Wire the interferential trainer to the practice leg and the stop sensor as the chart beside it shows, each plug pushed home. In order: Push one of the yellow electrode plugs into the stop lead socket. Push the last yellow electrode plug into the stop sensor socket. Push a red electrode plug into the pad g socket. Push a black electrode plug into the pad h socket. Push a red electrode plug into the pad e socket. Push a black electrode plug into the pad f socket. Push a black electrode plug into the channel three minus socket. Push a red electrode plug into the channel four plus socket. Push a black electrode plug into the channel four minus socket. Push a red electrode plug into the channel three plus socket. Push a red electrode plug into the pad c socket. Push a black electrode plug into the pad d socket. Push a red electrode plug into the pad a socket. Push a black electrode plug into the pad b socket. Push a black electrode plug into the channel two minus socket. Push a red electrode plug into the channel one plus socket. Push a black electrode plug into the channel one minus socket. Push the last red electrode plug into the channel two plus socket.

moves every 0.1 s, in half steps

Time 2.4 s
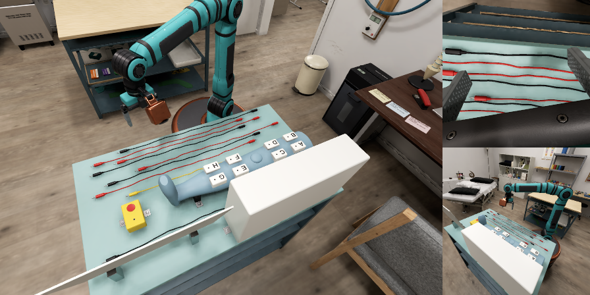C552 R431669413500600500571500570110

R500498503
B498496500
B494486500
B488472499
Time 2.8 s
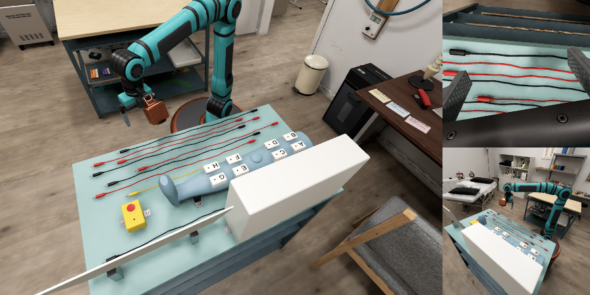C552 R428669412500600500571500570110

B482458499
B477449499
R498498501 B475444499
B476444499
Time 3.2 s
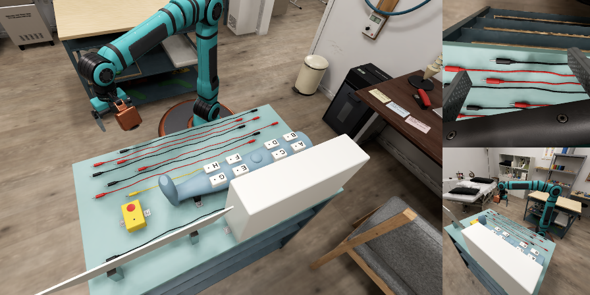C552 R405669404500600500572500570110

B478448499
B481457499
B486468499
B492482499
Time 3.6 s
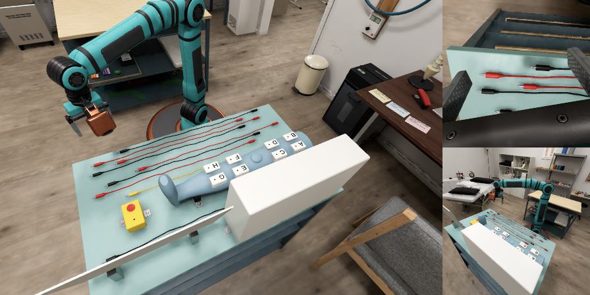C552 R388669398500600500572500570110

hold
hold
hold
hold
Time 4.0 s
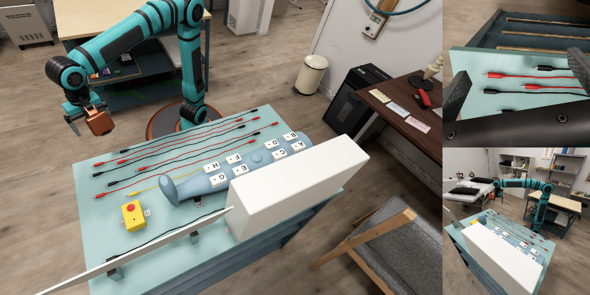C552 R388669398500600500572500569110

hold
hold
hold
R514496504499500498500
R531494506498500497500
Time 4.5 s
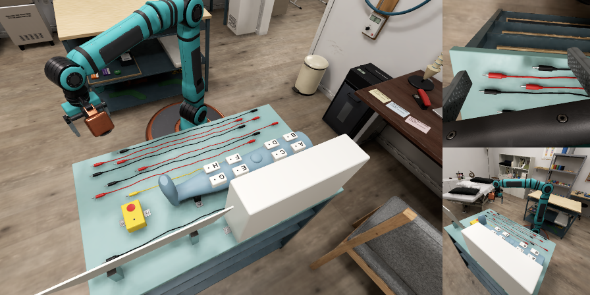C552 R388669397500600500572500569110

R560490508492500493500
R584488510490498490500
R607484513489498489500
R618482514487498487500
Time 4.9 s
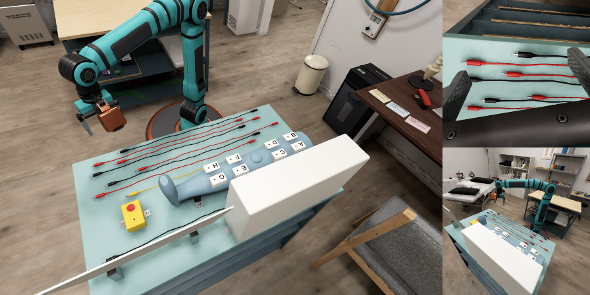C552 R401668399505600495571500570110

R625482516486500486500
R626482515485500484500
R626482515485500484500
R626482515486498486500
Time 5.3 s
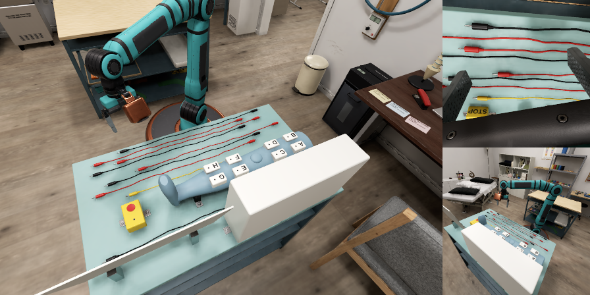C552 R424665401513598487571500570110

R626482515486498486500
R626482515486498486500
R626482515485498484500
R626482515485498484500
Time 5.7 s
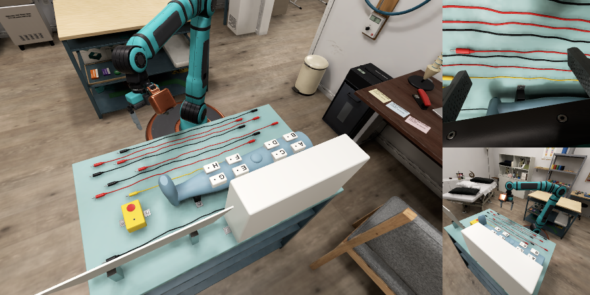C552 R447662403521595479571500571110

R626482515485498484500
R626482515486500486500
R626482515486500486500
R626482515486498483500
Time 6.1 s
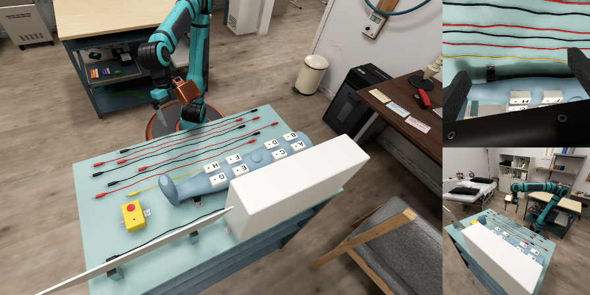C552 R469659405529591471570500571110

R625482513485498484500
R627482512485498484500
R627482512485498484500
R625482513486498483500
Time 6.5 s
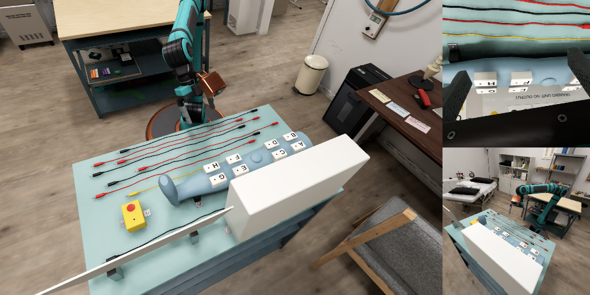C552 R492657407537585463570501572110

R617484512488498484500
R606484511487498487500
R583486508490498490500
R556490507494500492500
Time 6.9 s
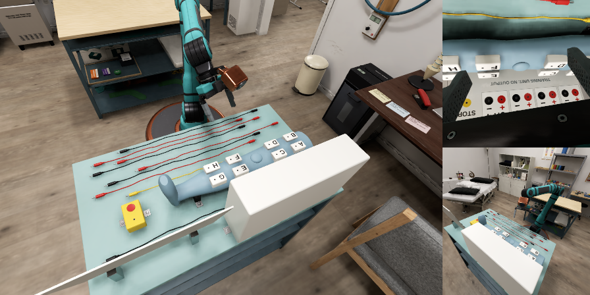C552 R512654409544579458569501572110

R529494505496500495500
hold
hold
hold
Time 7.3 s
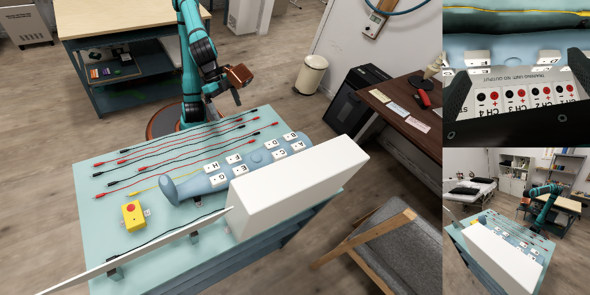C552 R515654410545578456569501572110

hold
hold
hold
R497496500
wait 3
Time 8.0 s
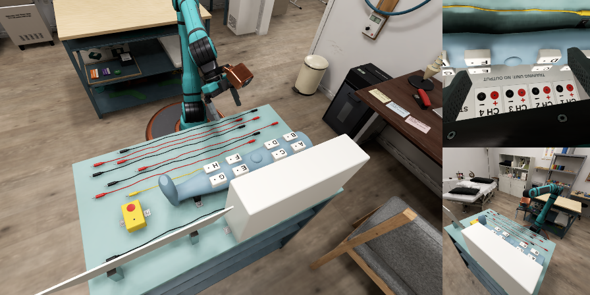C552 R515654410545578456569501572110

R507502502498496501460
R517508505498490504460
R532518505496482508460
R546524507494474512460
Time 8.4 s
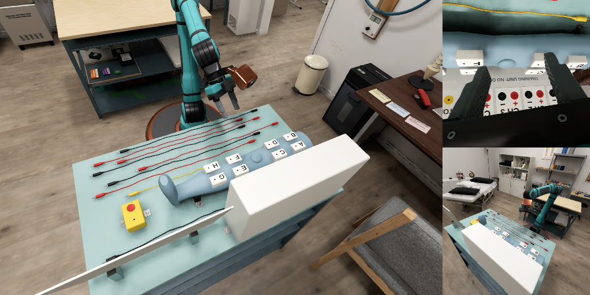C552 R519656410546579458564504577052

R557532508494468515460
R564536510494464518479
R567538511493462521500
R570536511492462519500
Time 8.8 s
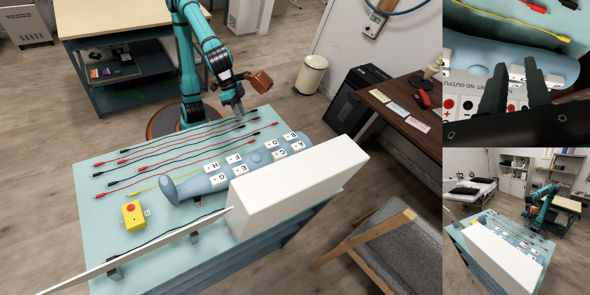C552 R529662411545582464547513587020

R569536509492462519500
R569536509494462518500
R569536509494462518500
R570538511494462518500
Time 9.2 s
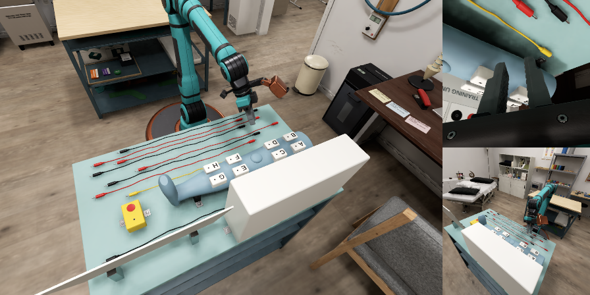C552 R543669413542586471520522595020

R568538512492462519500
R568538512492462519500
R567536511492462519500
R569536509494462518500
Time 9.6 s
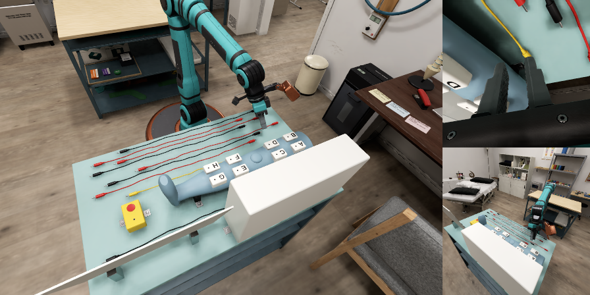C552 R554676415537589476497528596020

R569536509495462519500
R570536511494462518500
R564534510494464518500
R557530511494468515500
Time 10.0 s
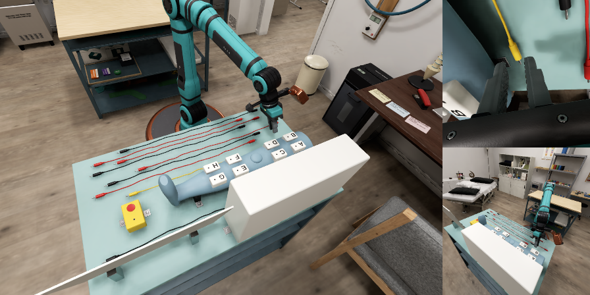C552 R568683416531593480468530590020

R545522508496474511500
R531516504496482508500
R515506503
hold
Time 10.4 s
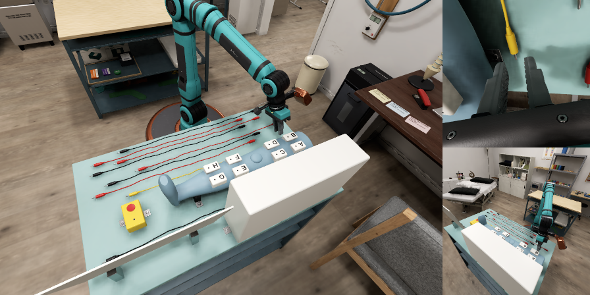C552 R574686417528594481458530586020

hold
R498498501
hold
R500500500500500500495
R500502500502498496500
R500506497505496491500
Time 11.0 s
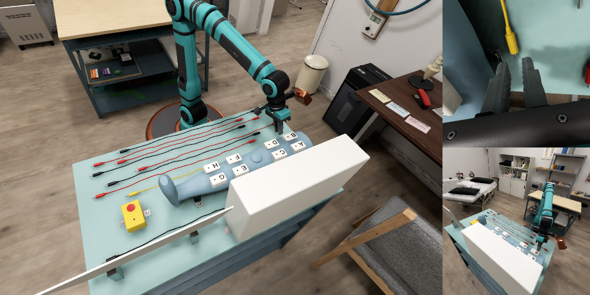C552 R574687417529594482458530586015

R502514496509494483500
R504520492511494476500
R505528491512494473500
R504530489511494476500
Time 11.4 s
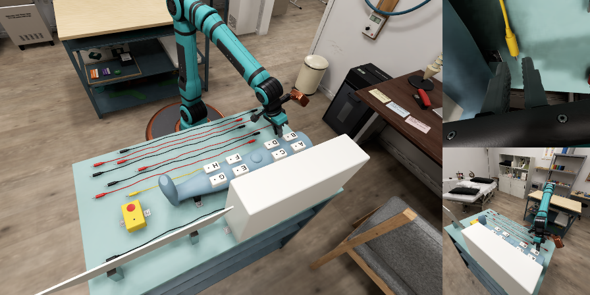C552 R575690416541590489458529586015

R501530489508494481500
R500528490506496488500
R498524494
R499516496
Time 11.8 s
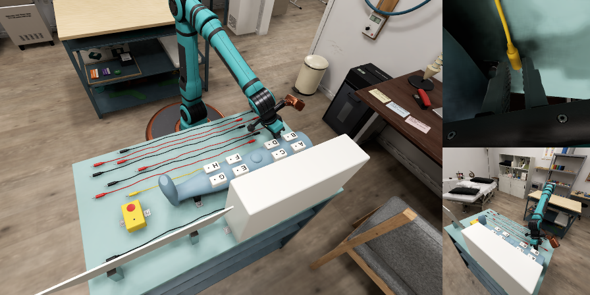C552 R575696414549587494459529586015

hold
hold
hold
R498500501500500500485
hold
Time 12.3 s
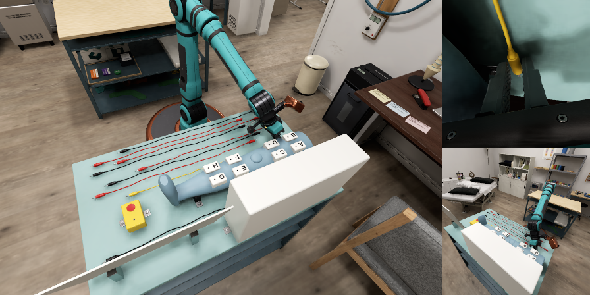C552 R575697413549587494459529586015

hold
hold
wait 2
R496486501
R492472499500502500500
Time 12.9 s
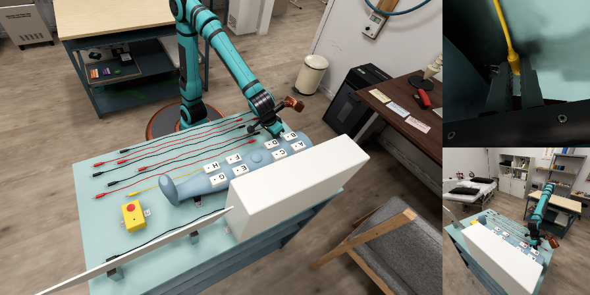C552 R575696413549587494459529586011

R475450494502508499500
R454438490504516499500
R425432483506528498500
R404434479506534498500
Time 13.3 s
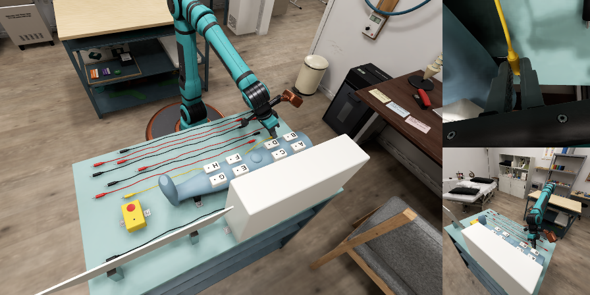C552 R568687411550587492467527590011

R389438473506540498500
R384440472506542498500
R382440471509544498500
R381440472509544498500
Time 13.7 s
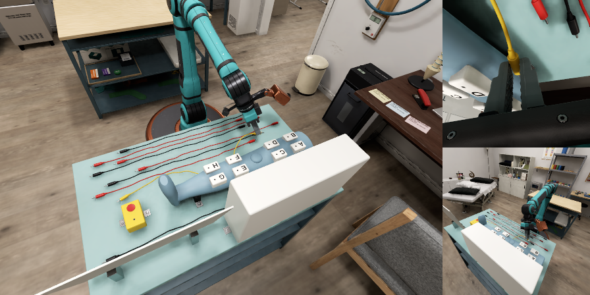C552 R545675406548586483494523597011

R381440472509544498500
R381440472507544499500
R382440471507544499500
R381440469507546499500
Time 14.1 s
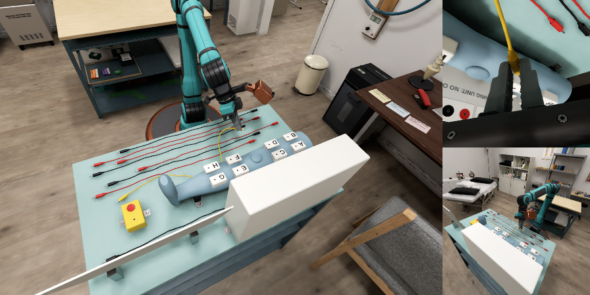C552 R524665400544586475521517596011

R381438469509546498500
R381438469509546498500
R383438468508546497500
R389440466507546499500
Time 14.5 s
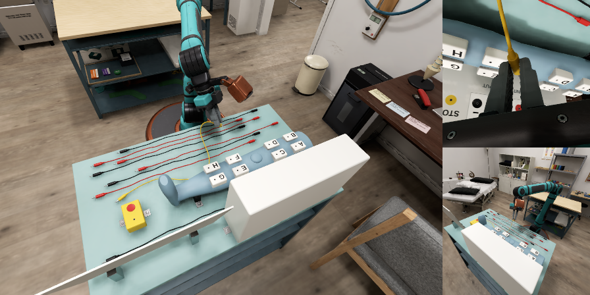C552 R503654395538587468548511587010

R408446458509544498500
R437452443509544498500
R478464423509544498500
R515472409507544499500
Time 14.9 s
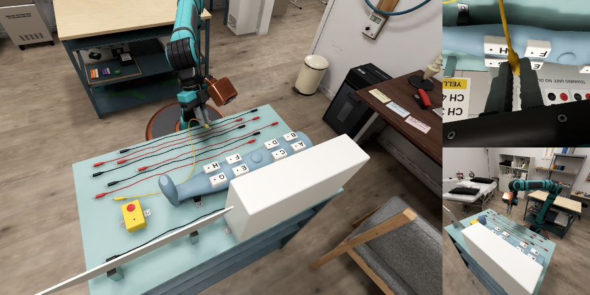C552 R493646386531588465568506574010

R543480397506542498500
R558486393506542498500
R559494394505538496500
R557502401505532496500
